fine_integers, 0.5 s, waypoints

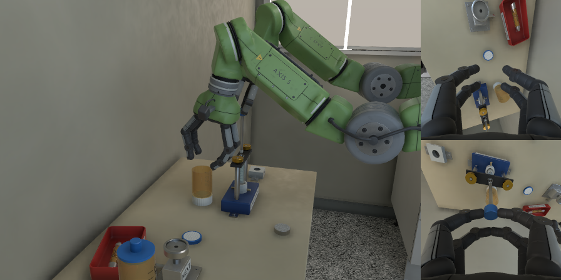R 558 26 269, 32 15 -94, -42 91 0, 17, tips 18 -16 131, 18 17 131, -18 5 130, -18 -6 130. L 519 250 221, 24 2 -97, 97 9 24, 40, tips 19 28 146, 18 -28 147, -18 -28 147, -18 28 146. Base. Camera 119 941 519, 47 -83 -31, -87 -49 0
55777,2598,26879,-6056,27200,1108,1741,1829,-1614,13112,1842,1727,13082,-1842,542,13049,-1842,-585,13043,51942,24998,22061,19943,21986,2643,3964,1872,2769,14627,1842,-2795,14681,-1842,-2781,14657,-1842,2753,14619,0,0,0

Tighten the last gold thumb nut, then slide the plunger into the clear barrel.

55657,2434,26901,-6058,27218,1115,269,1837,-264,12358,1342,-573,11482,-1842,-1535,11539,-1842,1434,11537,51915,24828,22067,19945,21986,2649,3984,1873,2755,14625,1842,-2724,14673,-1842,-2745,14649,-1842,2739,14614,18,19,2
